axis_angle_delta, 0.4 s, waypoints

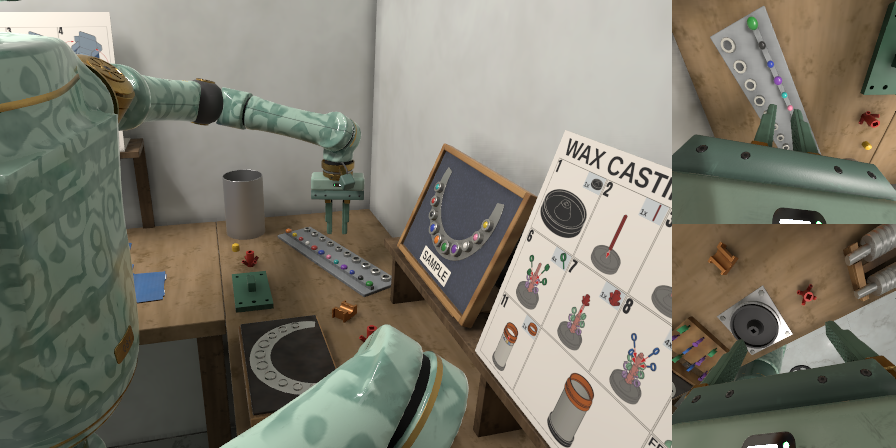R 456 -342 962, 0 0 -100, -8 -100 0, 110. L 438 491 923, 0 -1 -100, -100 3 0, 22. Base. Camera 417 -593 1394, 2 92 -39, 100 -1 1

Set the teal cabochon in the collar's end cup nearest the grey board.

right position: 0.0 0.0 0.0
left position: -0.1 0.0 -7.3; rotation: 0.01 -0.04 -1.00 4.9
base: 0.0 0.0 0.0
